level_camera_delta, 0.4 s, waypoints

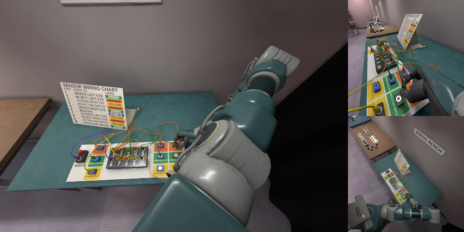R 17 647 245, -43 78 -46, -74 -1 68, 3, tips 15 33 124, 16 58 126, 7 45 62, -10 43 56, -22 42 51. Base. Head -53 55. Camera 752, 0 82 57, 100 0 0

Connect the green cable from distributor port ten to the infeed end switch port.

R499502498500501501497t501512496i502487495m500500500r500500500l500500500 B500500500 E500499
